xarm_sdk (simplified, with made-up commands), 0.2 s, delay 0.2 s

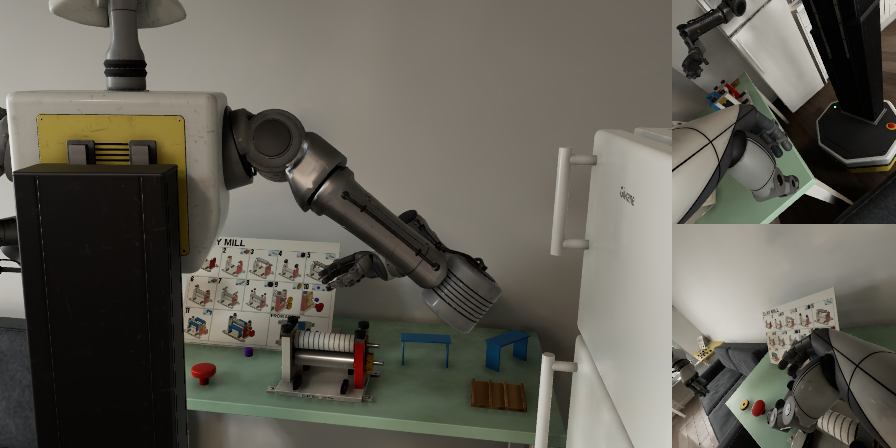R 399 -336 262, -17 89 -42, 99 16 -5, 57, tips 13 14 134, 26 87 135, 6 88 135, -11 44 71. L 403 270 133, 0 0 -100, 34 94 0, 36, tips 14 -25 134, 26 -77 136, 6 -77 135, -11 -43 71. Base. Camera -1052 -299 707, 98 -3 -21, -3 -100 1
right.set_servo_cartesian([398.7, -335.8, 261.9, -172.6, -64.8, 92.6])
right.set_gripper_position(469)
right.move_thumb(12.6, 13.9, 133.9)
right.move_index(26.0, 87.2, 135.1)
right.move_middle(6.5, 87.5, 135.1)
right.move_ring(-10.7, 43.6, 71.2)
left.set_servo_cartesian([403.3, 269.5, 132.6, 179.8, 0.2, 159.9])
left.set_gripper_position(291)
left.move_thumb(14.3, -25.0, 134.3)
left.move_index(25.7, -76.8, 135.5)
left.move_middle(6.4, -76.6, 135.5)
left.move_ring(-10.7, -43.4, 70.9)
base.move(0.0, 0.0, 0.0)

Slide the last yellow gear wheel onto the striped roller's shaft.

right.set_servo_cartesian([403.5, -272.3, 263.1, -183.1, -58.3, 108.8])
right.move_thumb(12.9, 13.9, 133.9)
right.move_index(26.0, 87.4, 135.2)
right.move_ring(-10.7, 43.6, 71.3)
left.set_servo_cartesian([403.3, 269.9, 132.2, 179.8, 0.2, 159.9])
left.set_gripper_position(293)
left.move_thumb(14.7, -25.1, 134.4)
left.move_ring(-10.7, -43.9, 70.3)
